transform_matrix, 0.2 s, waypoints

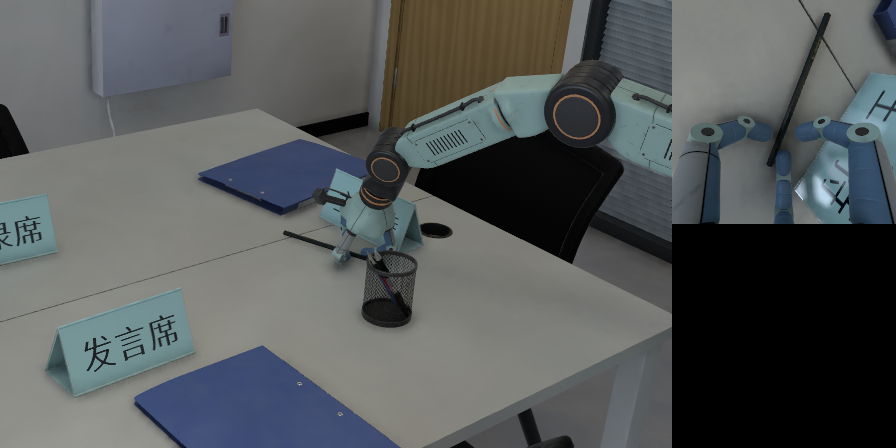R 172 -735 6, -11 -42 -90, -95 -22 22, 28, tips 0 -22 132, 19 11 132, -19 11 132. Camera 1399 562 888, -61 -67 -42, -76 65 8
matrix: 0.291 -0.950 -0.110 0.172 -0.881 -0.222 -0.418 -0.735 0.373 0.219 -0.902 0.006; gripper: 0.028; thumb: 0.000 -0.022 0.132; index: 0.019 0.011 0.132; middle: -0.019 0.011 0.132

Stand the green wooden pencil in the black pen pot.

matrix: 0.292 -0.950 -0.110 0.172 -0.881 -0.222 -0.418 -0.735 0.373 0.219 -0.902 0.004; gripper: 0.020; thumb: 0.000 -0.017 0.132; index: 0.015 0.009 0.132; middle: -0.015 0.009 0.132
